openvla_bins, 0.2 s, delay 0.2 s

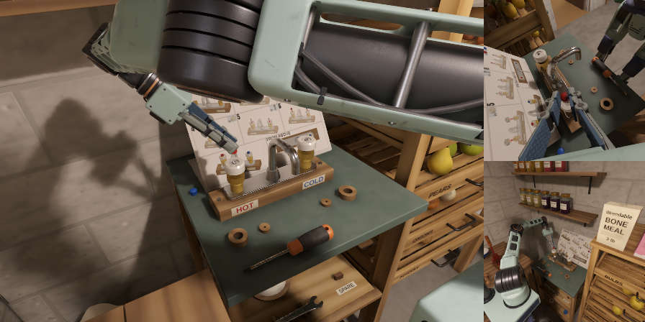R -31 -43 615, 72 55 43, 11 53 -84, 18. Base. Camera 474, -8 -84 -54

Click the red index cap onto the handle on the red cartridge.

128 130 130 128 128 128 0 128 128 128
